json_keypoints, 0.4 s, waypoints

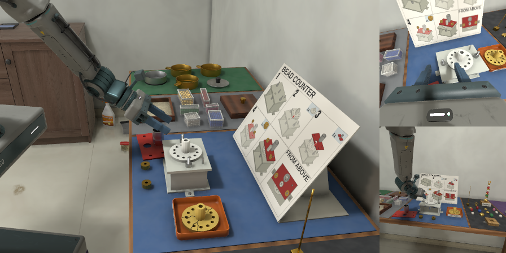R 635 55 135, 82 7 -57, 10 -100 1, 58. Camera 799 -837 636, -9 87 -49, 99 12 2
{"arm": {"points": [537.6, 46.3, 203.9, 631.7, 94.0, 134.7, 639.1, 16.5, 135.2]}}

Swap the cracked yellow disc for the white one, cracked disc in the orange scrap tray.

{"arm": {"points": [474.6, 115.2, 150.7, 557.0, 180.1, 79.4, 578.8, 100.7, 79.8]}}
